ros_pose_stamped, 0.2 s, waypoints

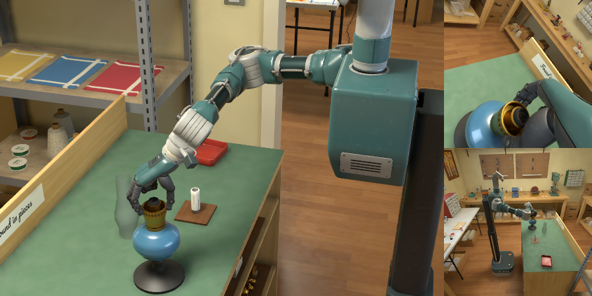R 516 94 215, 0 -2 -100, 90 44 -1, 51, tips 15 12 124, 24 79 125, 6 78 125, -10 40 58, -21 40 53. Base. Camera -16 1262 1084, 26 -83 -49, -96 -29 -1
pose: {position: {x: 0.5155, y: 0.0944, z: 0.2148}, orientation: {x: 0.530, y: 0.848, z: -0.007, w: 0.004}}
gripper: {position: 0.0514}
thumb: {thumb_x: 0.0152, thumb_y: 0.0121, thumb_z: 0.1244}
index: {index_x: 0.0237, index_y: 0.0790, index_z: 0.1252}
middle: {middle_x: 0.0060, middle_y: 0.0780, middle_z: 0.1251}
ring: {ring_x: -0.0096, ring_y: 0.0403, ring_z: 0.0584}
little: {little_x: -0.0213, little_y: 0.0399, little_z: 0.0533}
base: {forward: 0.0000, left: 0.0000, turn_left: 0.000}

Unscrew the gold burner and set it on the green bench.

pose: {position: {x: 0.5136, y: 0.0935, z: 0.2115}, orientation: {x: 0.346, y: 0.938, z: -0.005, w: -0.001}}
gripper: {position: 0.0366}
thumb: {thumb_x: 0.0157, thumb_y: 0.0328, thumb_z: 0.1213}
index: {index_x: 0.0227, index_y: 0.0674, index_z: 0.1243}
middle: {middle_x: 0.0060, middle_y: 0.0676, middle_z: 0.1230}
ring: {ring_x: -0.0096, ring_y: 0.0411, ring_z: 0.0566}
little: {little_x: -0.0212, little_y: 0.0406, little_z: 0.0523}
base: {forward: -0.0001, left: -0.0002, turn_left: 0.000}
